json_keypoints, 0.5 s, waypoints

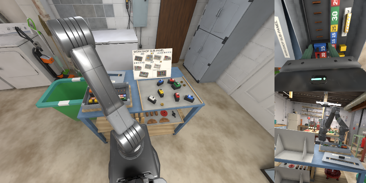R 520 206 85, 0 0 -100, -100 6 0, 53. Camera -90 -13 667, 66 -12 -74, -18 -98 0
{"arm": {"points": [519.6, 206.2, 204.5, 556.3, 203.5, 84.6, 483.2, 207.7, 84.5]}}

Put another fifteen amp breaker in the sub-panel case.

{"arm": {"points": [519.9, 200.9, 251.9, 557.1, 198.3, 132.0, 483.2, 203.1, 131.9]}}
